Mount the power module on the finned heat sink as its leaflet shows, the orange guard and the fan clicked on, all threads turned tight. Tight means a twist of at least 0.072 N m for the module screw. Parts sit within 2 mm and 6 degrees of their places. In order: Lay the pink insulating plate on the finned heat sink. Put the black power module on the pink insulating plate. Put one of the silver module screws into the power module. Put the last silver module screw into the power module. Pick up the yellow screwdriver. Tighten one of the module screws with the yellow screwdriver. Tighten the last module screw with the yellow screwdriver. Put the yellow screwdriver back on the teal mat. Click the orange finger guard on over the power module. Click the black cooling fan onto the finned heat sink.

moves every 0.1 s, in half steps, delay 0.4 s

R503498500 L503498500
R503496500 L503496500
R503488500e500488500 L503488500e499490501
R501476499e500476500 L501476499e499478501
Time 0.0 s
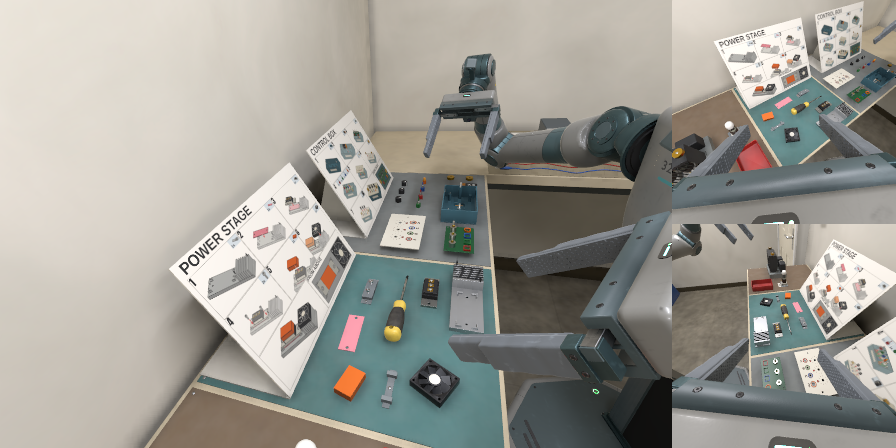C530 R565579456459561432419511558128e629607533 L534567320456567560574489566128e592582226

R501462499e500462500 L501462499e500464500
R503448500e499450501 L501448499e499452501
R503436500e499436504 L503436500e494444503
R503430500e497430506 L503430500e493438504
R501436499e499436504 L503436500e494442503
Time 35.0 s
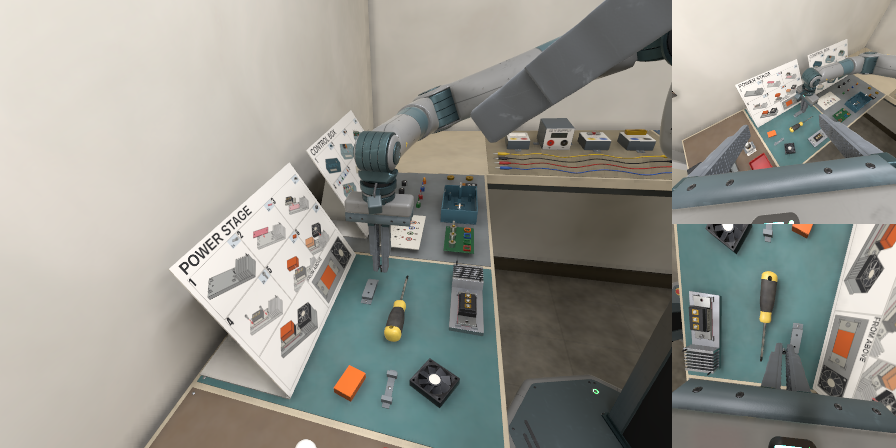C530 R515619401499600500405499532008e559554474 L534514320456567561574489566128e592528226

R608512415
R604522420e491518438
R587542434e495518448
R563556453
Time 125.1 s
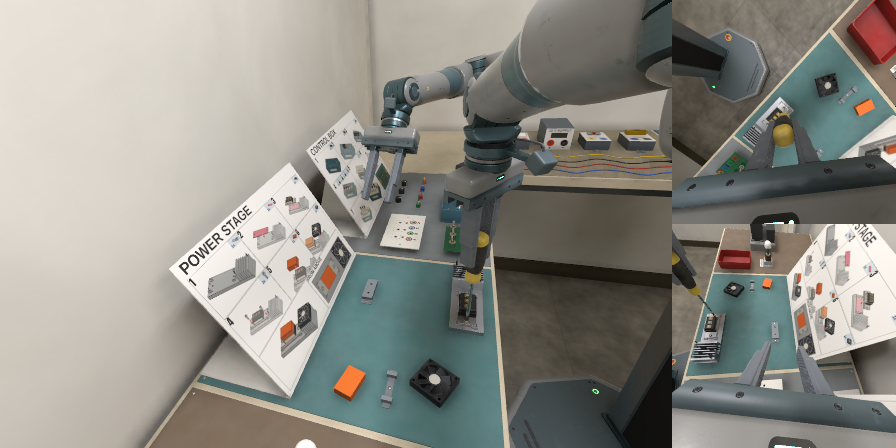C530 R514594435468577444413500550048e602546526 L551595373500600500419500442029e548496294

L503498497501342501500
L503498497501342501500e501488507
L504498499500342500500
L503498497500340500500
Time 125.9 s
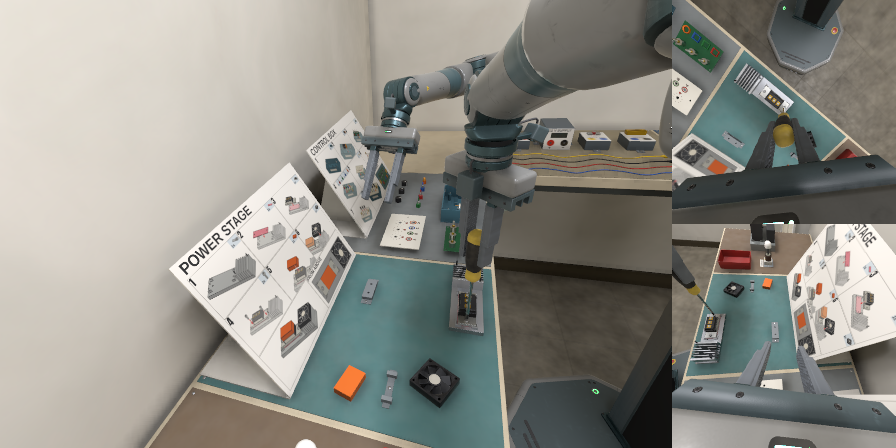C530 R514594435468577444413500550048e602545526 L551594373500600500558500418029e548493295

L504498499501342501500
L504498499501342501500e503486508
L503498497500340500500
L503498497500340500500
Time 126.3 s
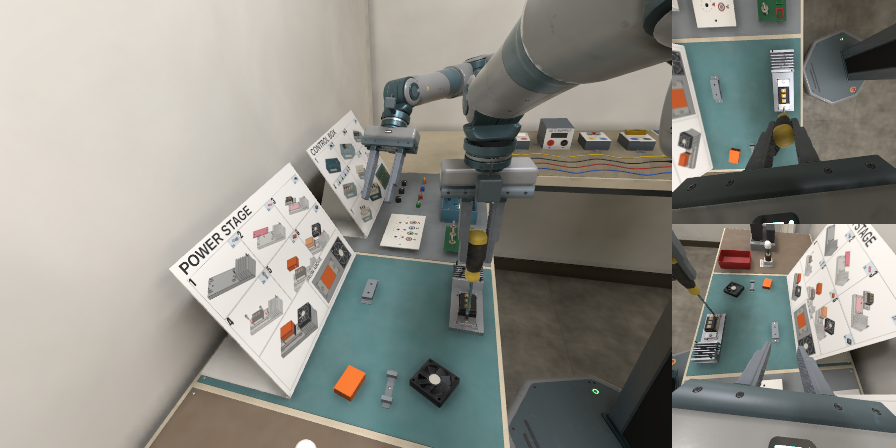C530 R514594435468577444413500550048e602545526 L551594373500600500598500478029e548492296

L501496499500340500500e502486510
L501498499500342500500
L501498499500342500500
L503498497500342500500e503486511
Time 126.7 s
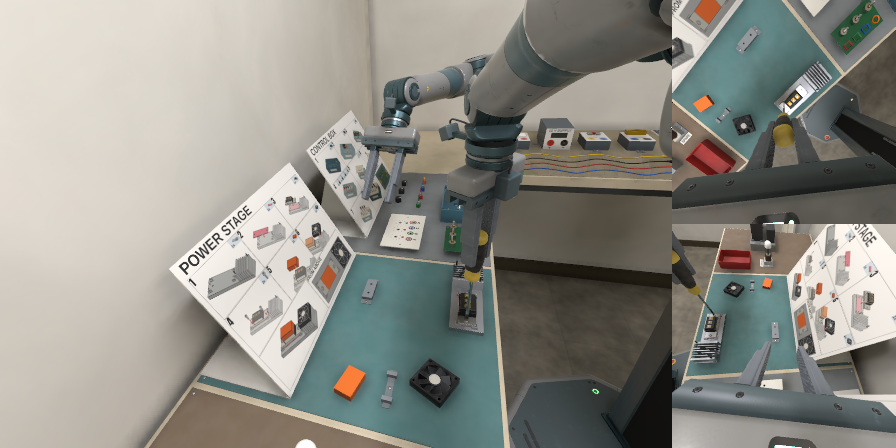C530 R514594435468577444413500550048e602546526 L551595373500600500575500566029e549490297

L503498497500346500500
L503502497500382500500
L504508499500434500500
L504510499500512500500
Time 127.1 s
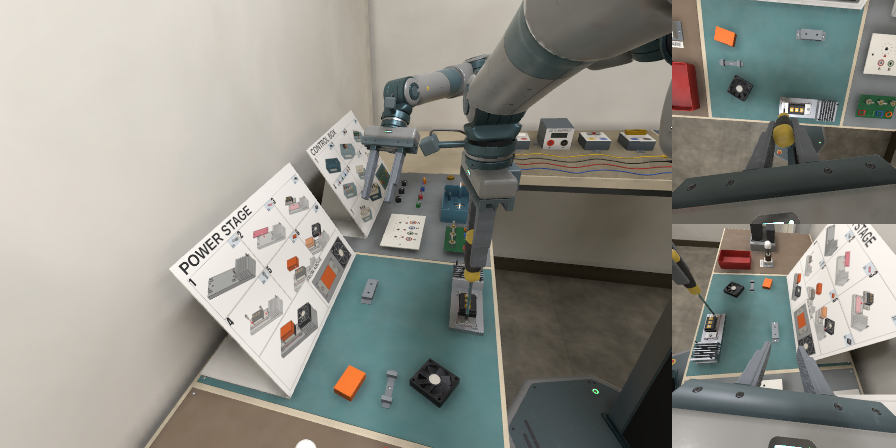C530 R514594435468577444413500550048e602545526 L551594373500600500501500600029e549488298

L501508499500578500500e496514501
L501502499500626500500
L503502497500650500500
L503502497500660500500e496520493
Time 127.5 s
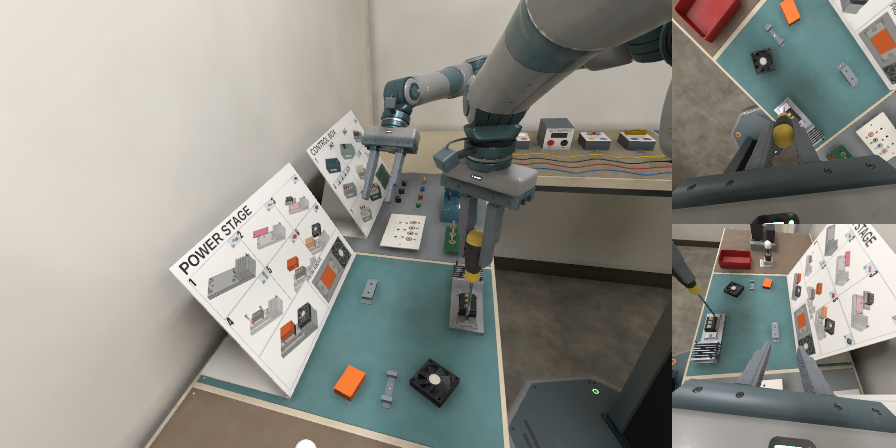C530 R514594435468577444413500550048e602546526 L551595373500600500438500578029e549486299

L501502496500664500500
L501502496500664500500e497514494
L500502497500664500500
L501502499500664500500
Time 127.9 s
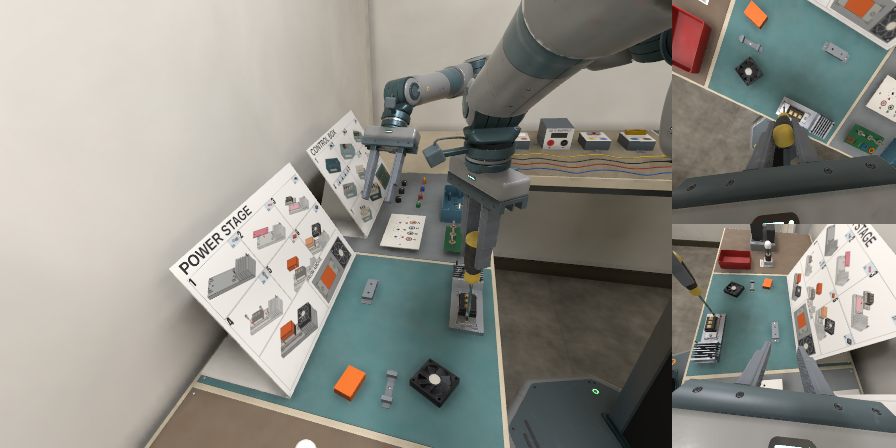C530 R514594435468577444413500550048e602546526 L551595373500600500482500598029e549487299

L501502499500664500500e496520496
L501502499500664500500
L501502496501664499500e499512493
L501502496501664499500
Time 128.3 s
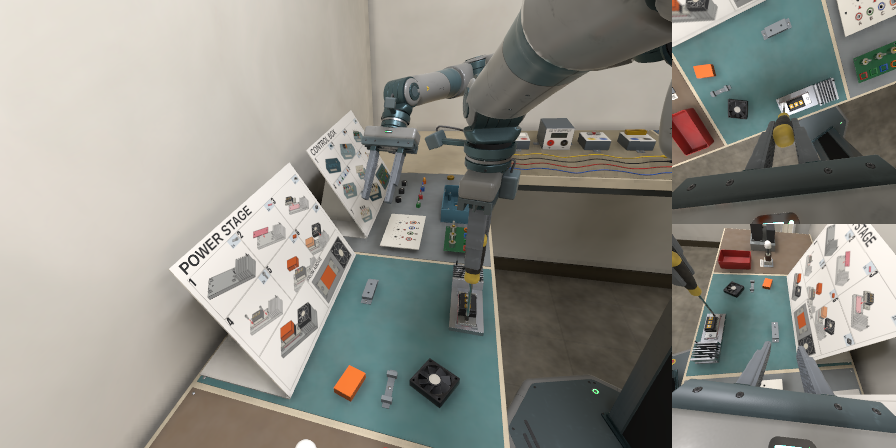C530 R514594435468577444413500550048e602546526 L551595373500600500562500578029e549489298

L501502496501664499500
L503502497500664500500e497514494
L503502497500664500500
L501502499500664500500
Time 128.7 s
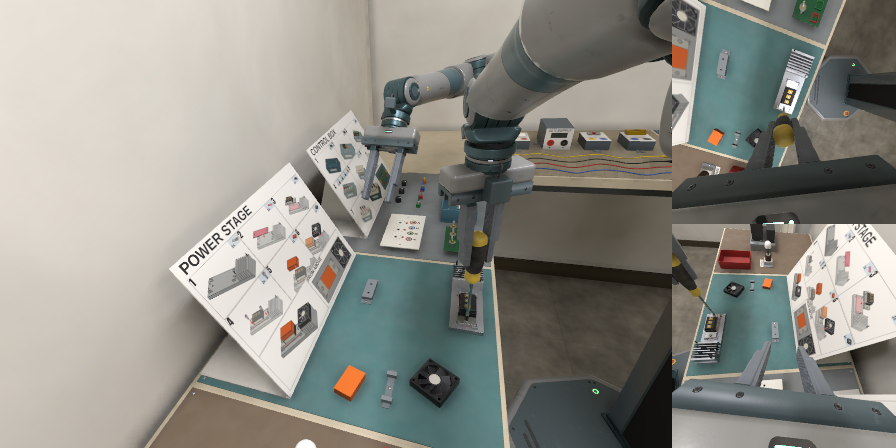C530 R514594435468577444413500550048e602546526 L551596373500600499600500504029e548491297

L501502499500658500500e497514497
L501502499500620500500
L503502497500574500500
hold
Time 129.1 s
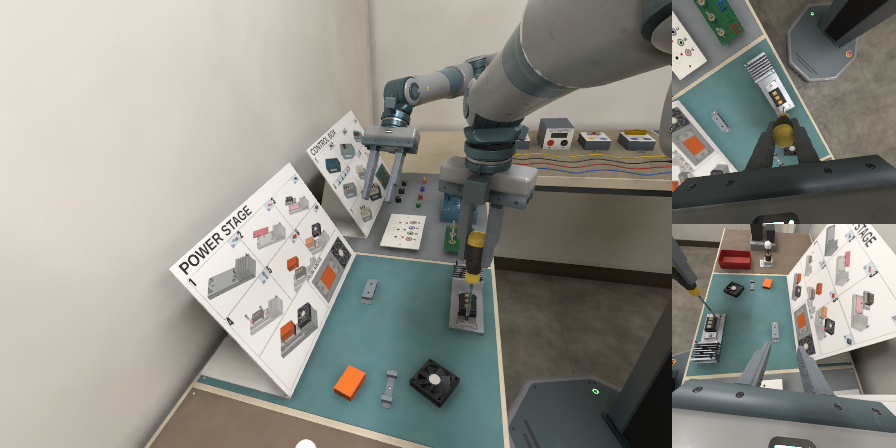C530 R514594435468577444413500550048e602546526 L551596373500600500576500435029e548493296

hold
hold
hold
L503502497500540500500
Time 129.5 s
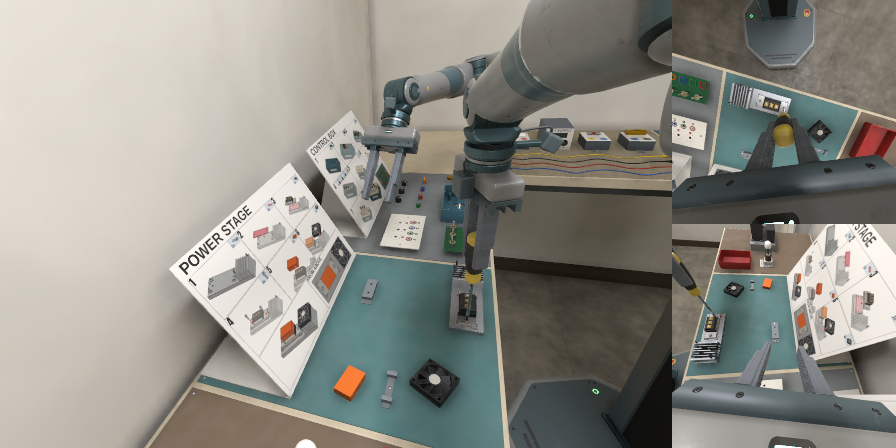C530 R514594435468577444413500550048e602545526 L551596373500600500506500400029e548494295

L503502497500578500500e499508499
L503502497500612500500
L503502497500620500500
L503502497500592500500
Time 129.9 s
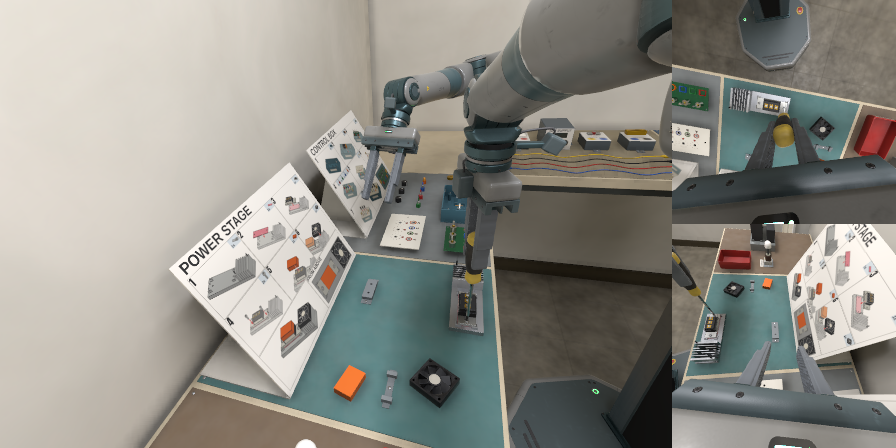C530 R514594435468577444413500550048e602545526 L551596373500600500501500400029e548494295

L503502497500556500500
L501502499500526500500
hold
hold
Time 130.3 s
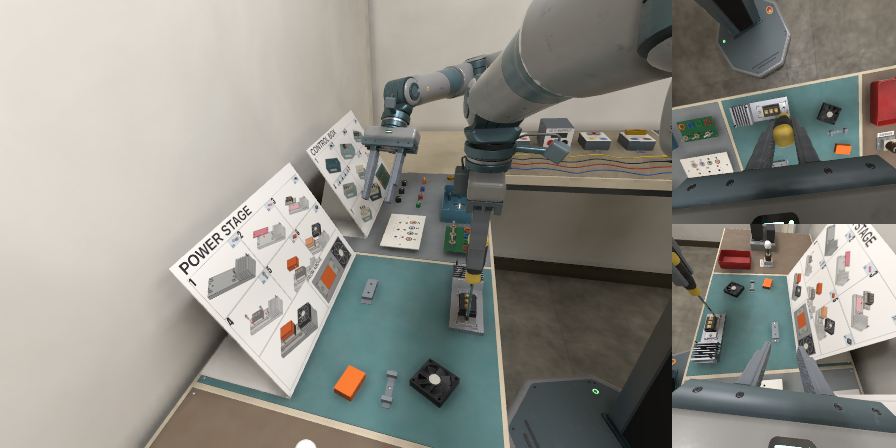C530 R514594435468577444413500550048e602545526 L551596373500600500457500410029e548495295

hold
L503502497500534500500e500500503
L503502497500568500500
L503502497500596500500
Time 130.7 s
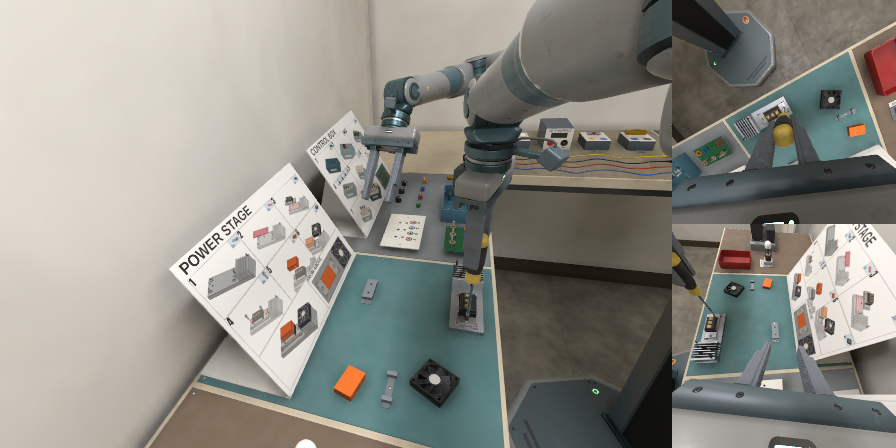C530 R514594435468577444413500550048e602545526 L551596373500600500437500422029e548496295

L503502497500602500500
L503502497500580500500e499504501
hold
hold
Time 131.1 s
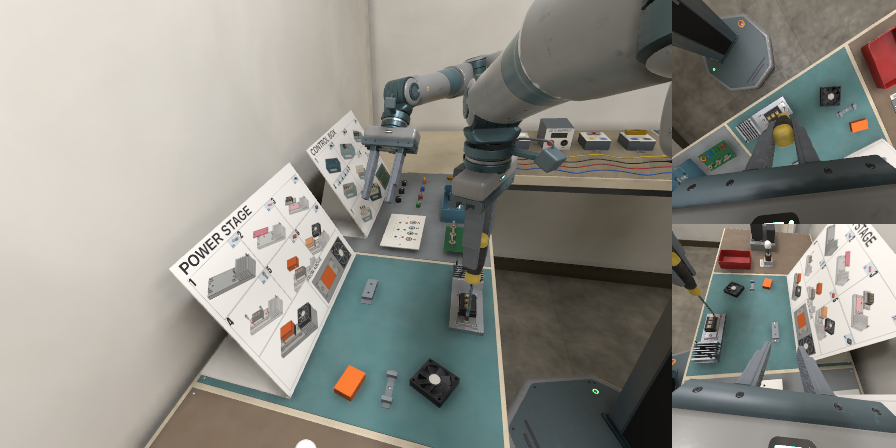C530 R514594435468577444413500550048e602546526 L551596373500600500428500430029e548495295

hold
hold
hold
R507490462490492510500 L503500497500490500500
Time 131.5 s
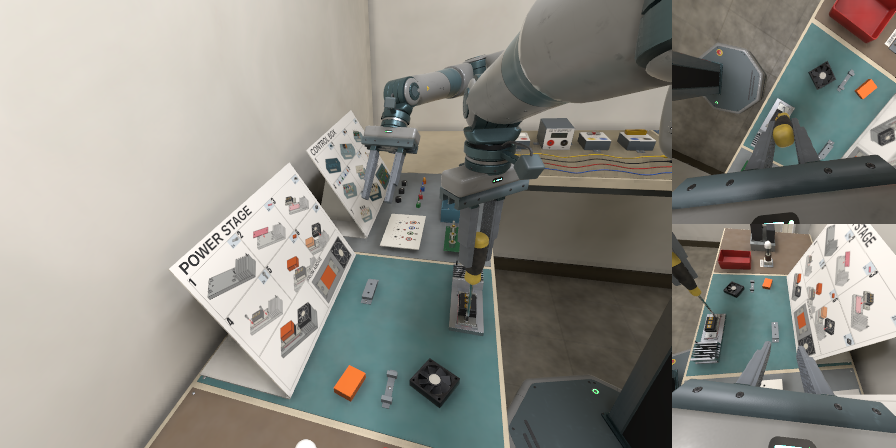C530 R514594435468577444413500550048e602546526 L551596373500600500406500467029e548496295

R515482422479484521500 L503496497500478500500
R523474380466476534500 L503484497500478500500
R527468355459470541500 L500470497500480500500
R531464343454468547500 L491456494506472500500
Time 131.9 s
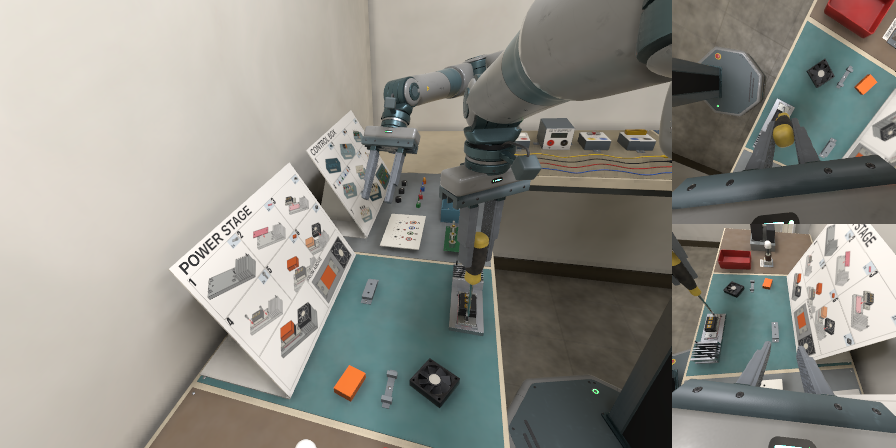C530 R514594435468577444413500550048e602546526 L551596373500600500405500470029e548495295

R534460340451468547500 L482448490510452498500
R534458340450470549500e495600445 L472456486517420497500e519486440
R534460345451474547500 L469466486523394494500e520494430
R530464361455480543500 L467478488527376490500e522506423
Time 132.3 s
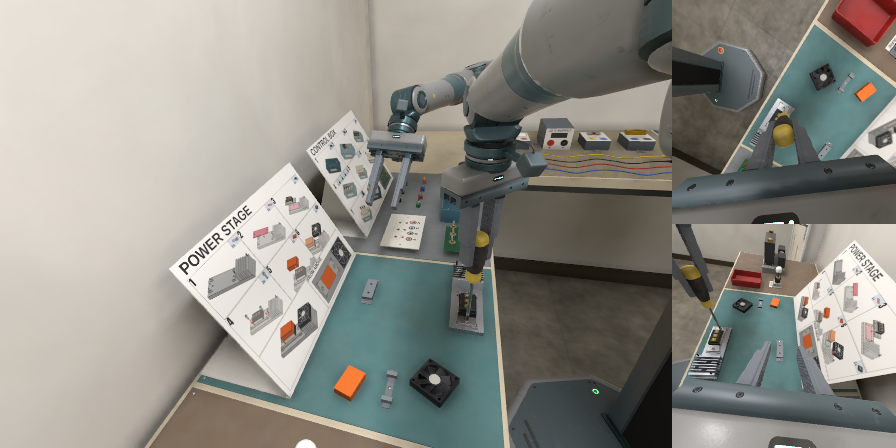C530 R517592421465564431409494541048e603551524 L551594373500600500408500461029e548494294

R527470384462484536500 L467484488528368483500e522516423
R519478423473490524500 L469486489529364476500e523520422
R511486457 L466488489531364471500e525524423
L466488489529364467500e525528429
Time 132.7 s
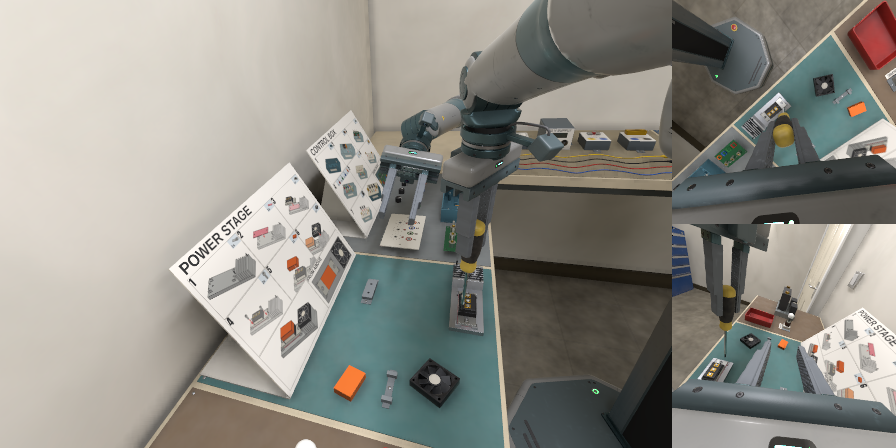C530 R521586396466535413406479528048e603565517 L547588372500600507426505432029e550492287

R504496493 L466488489529366462500e526528430
L466488489529368456500e526530436
L466488489529370450500e526532439
L467490488531372446500e529528439
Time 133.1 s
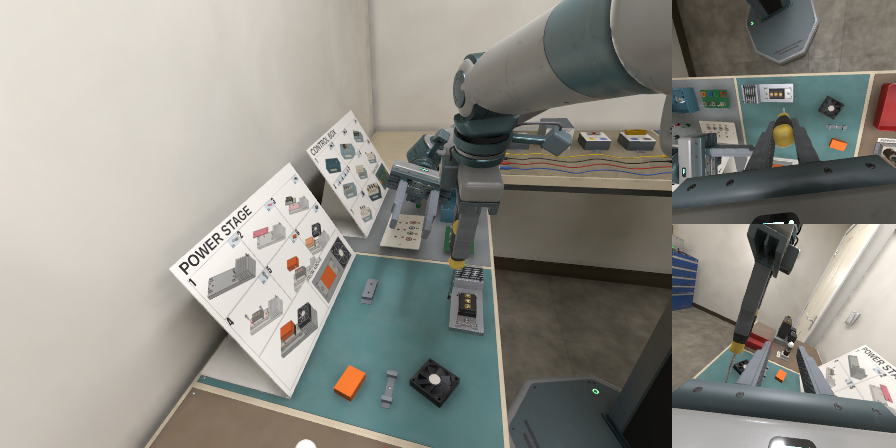C530 R524582382468514406408470526048e604579507 L542585370500597522489522403029e554494275

L467490488530374440500
L466488486529378436500
L465488488530380432500
L465488488530384426500e524530459
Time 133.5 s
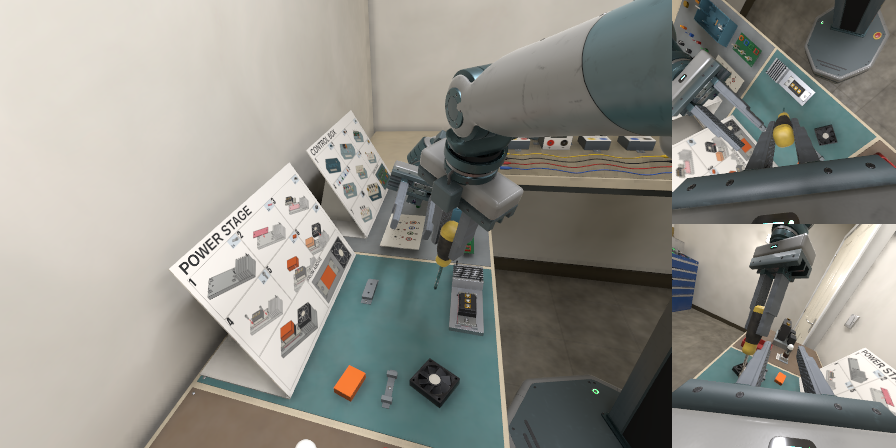C530 R524582381468513406409469526048e604580507 L536584369500593537559530425029e558498265

L466490489530386423500
L467490488530390418500
L467490488529392413500
L466488486530396409500
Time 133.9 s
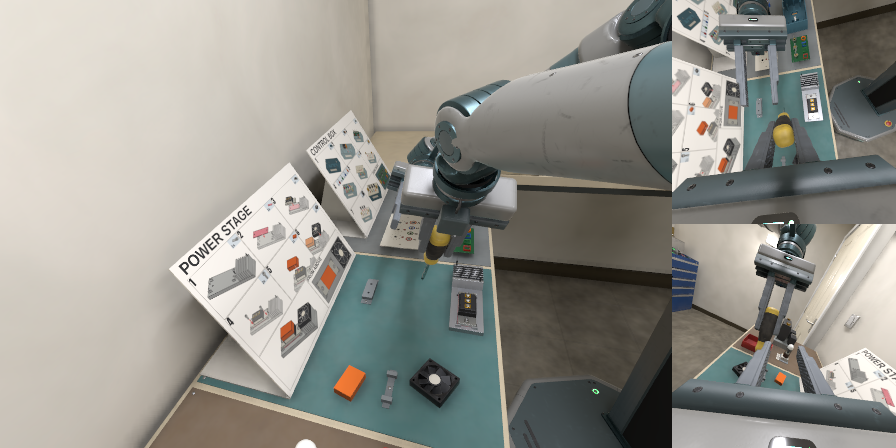C530 R524582381468513406409469526048e604580507 L531583367500586552598511483029e562502257

L463486486529404411500
L474490489522430432500
L484492493
hold
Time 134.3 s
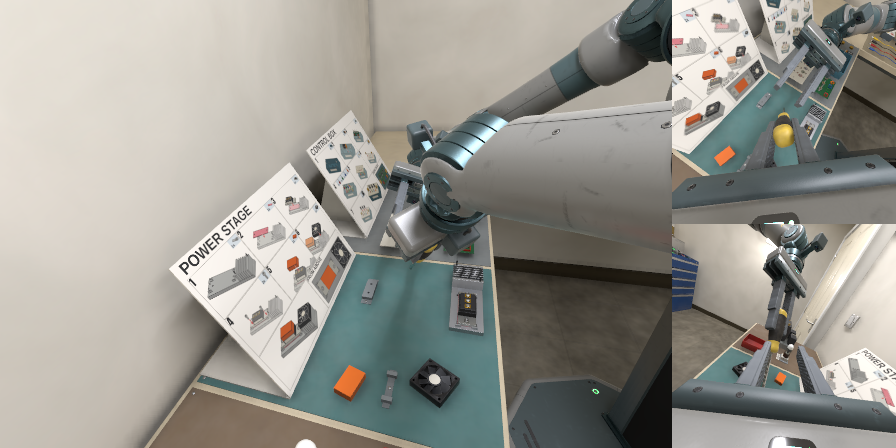C530 R524582381468513406409469526048e604580507 L525581366500576565586467539029e566506251

hold
hold
hold
hold
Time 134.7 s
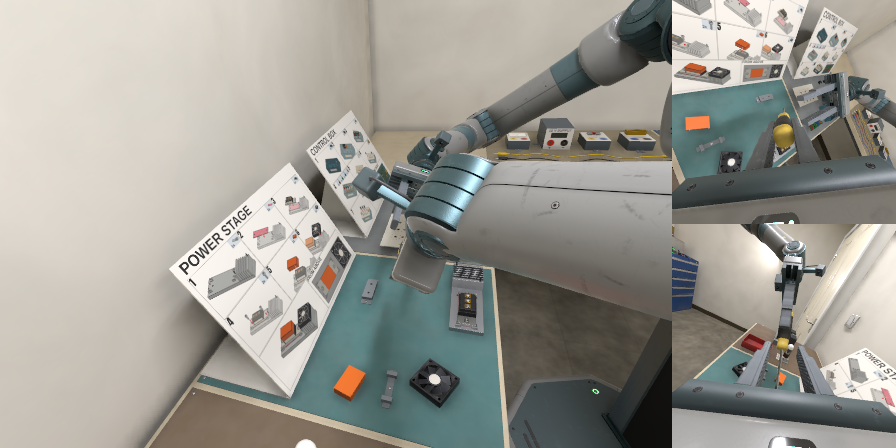C530 R524582381468513406409469526048e604580507 L520580364499568574544434561029e568510247

hold
hold
R501498501 L503498503
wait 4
R496502476
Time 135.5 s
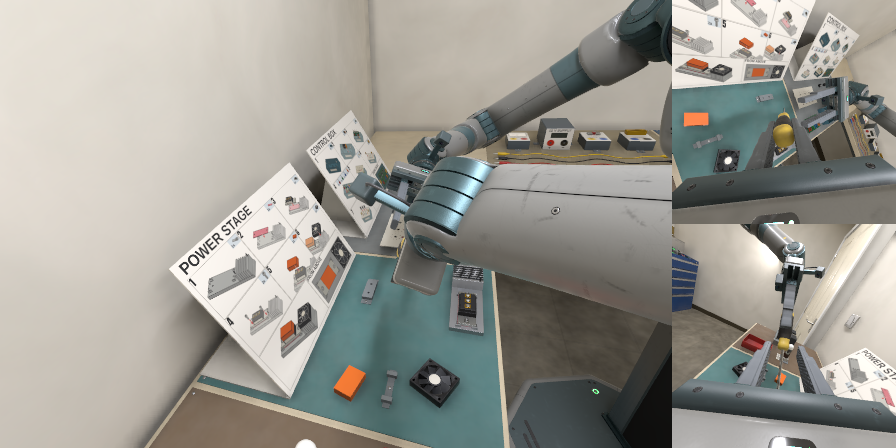C530 R524582381468513406409469526048e604580507 L520580364499567574541433561029e568510247

R488506452500502500500
R482508435
R481506431
R482504441
R488504455
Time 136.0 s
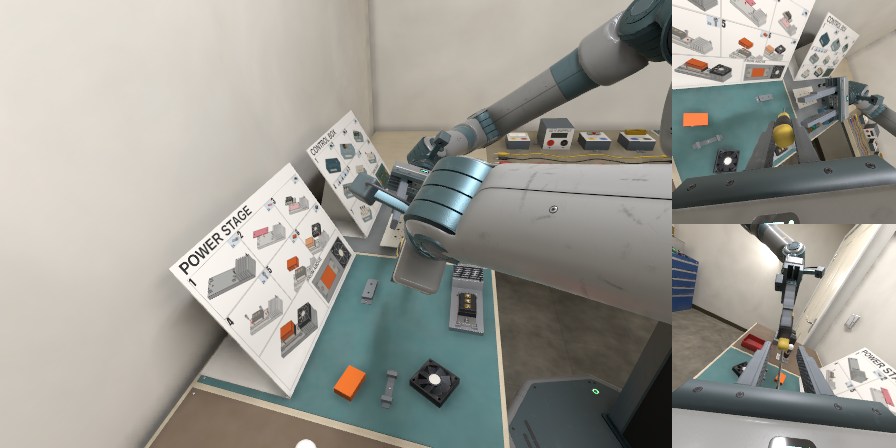C530 R524582381468513406409469526048e603580507 L520580364499567574542433561029e568510247

R494502472
R498500487
hold
hold
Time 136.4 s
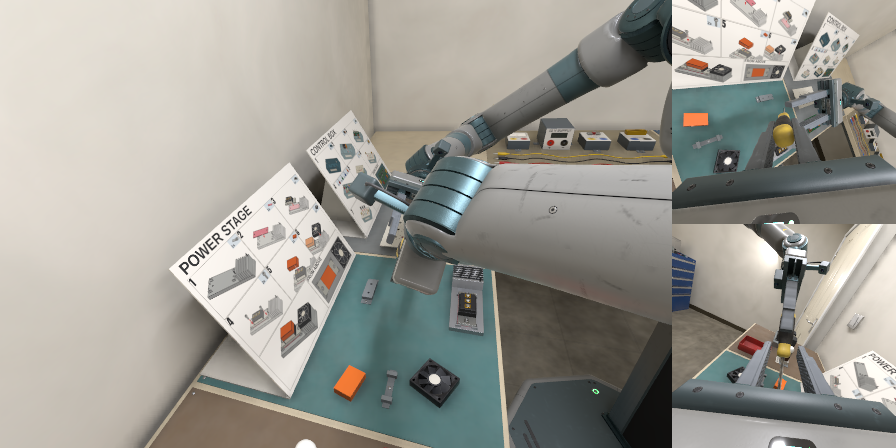C530 R521584372468513406409469527048e597581500 L520580364499567574542433562029e568510247

hold
R503498500500500500467
hold
hold
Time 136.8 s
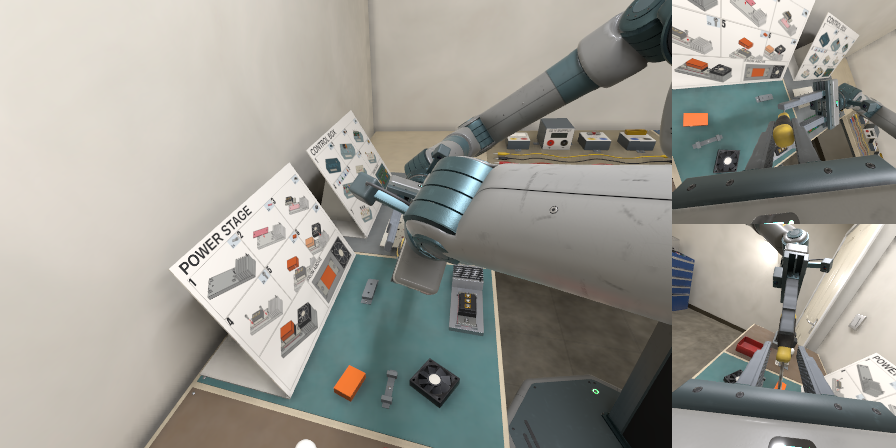C530 R520584368468513406409469527048e595582498 L520580364499567574542433561029e568510247

L503498500
hold
hold
hold
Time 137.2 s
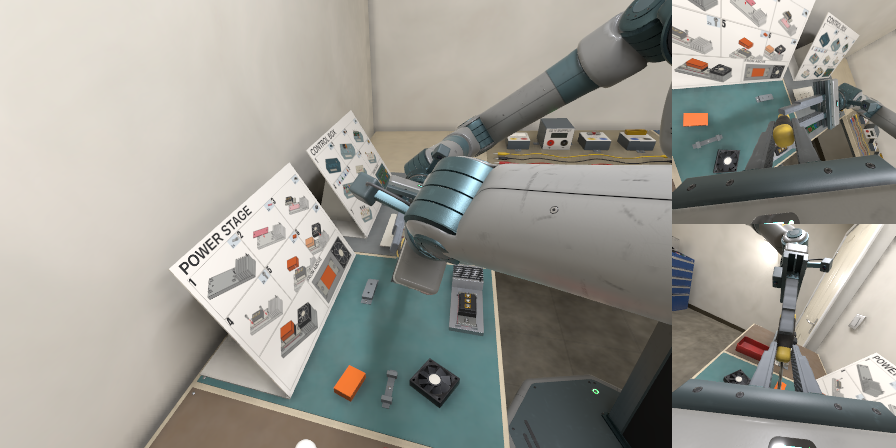C530 R520584368468513406409469527027e594582498 L520580364499567574542433562029e568510247

L503498500500500500522
hold
hold
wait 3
L503476477
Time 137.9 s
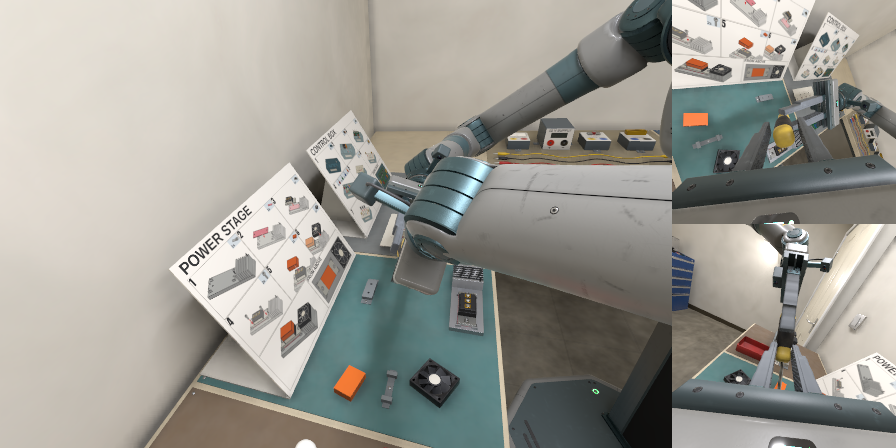C530 R520584368468513406409469527026e595582498 L520580364499567574542433561051e568510247

R501502501501500499500 L504456453
R502528510513502490500 L504436431e543478453
R502560521524502479500 L505432426e545476454
R502592533536504469500 L504446445e534484466
R500614545546506461500 Le517494483
R498622551550510457500 L503486489
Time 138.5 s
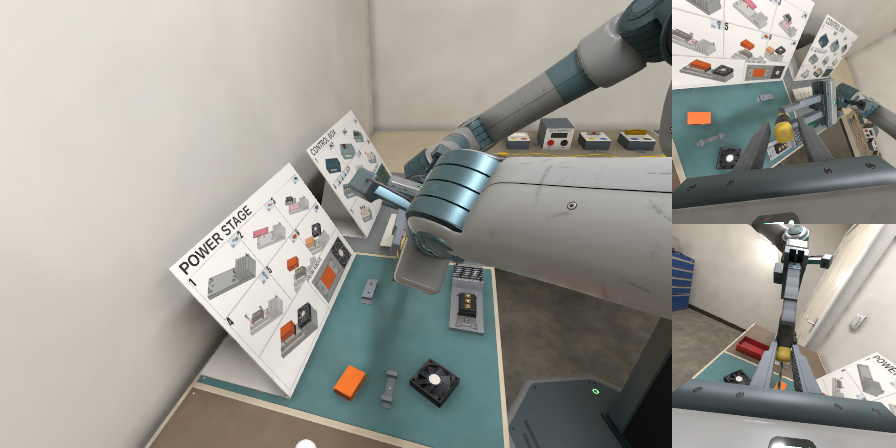C530 R520584368468513406409469527026e594582498 L520578362499567574541433562051e570509245

R498628554555512456500
R499628555555516456500
R501626554555516458500
R502618547548516466500e459492471
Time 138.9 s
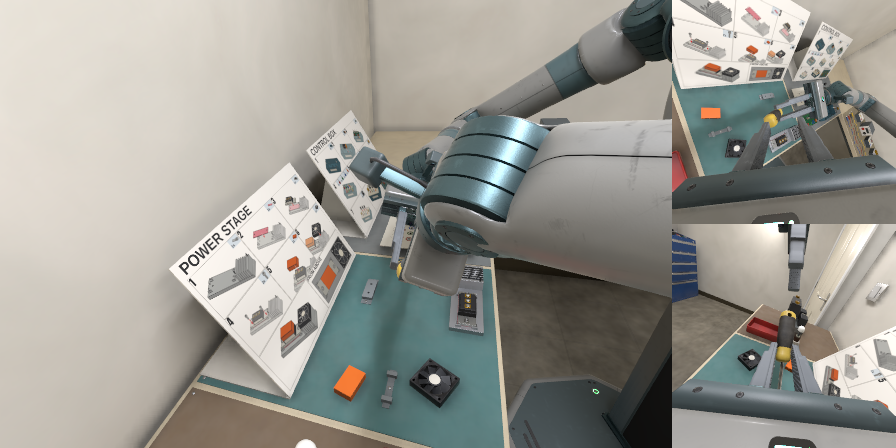C530 R520598372470535411405480524026e592577500 L521569352499567574542433561051e576506239

R502610538539514474500
R502582524527510484500
R503556514
R501528507
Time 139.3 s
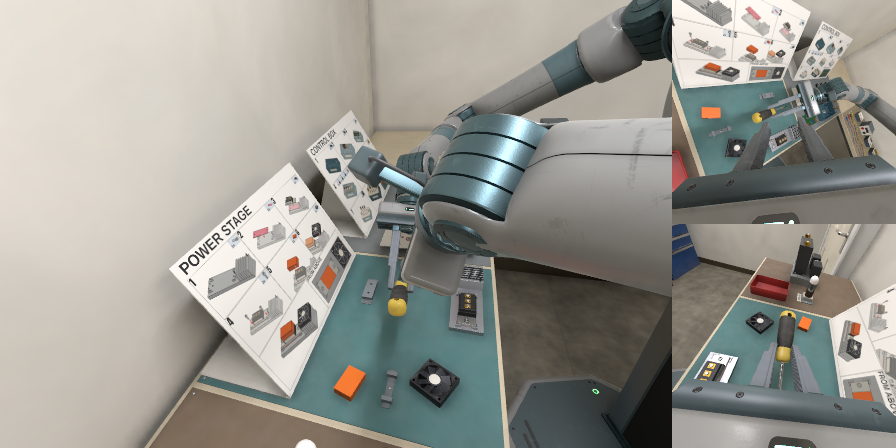C530 R519618380476565428404495528026e587573499 L521569352499567574542433561051e576506239

R503512503501500499500
hold
hold
hold
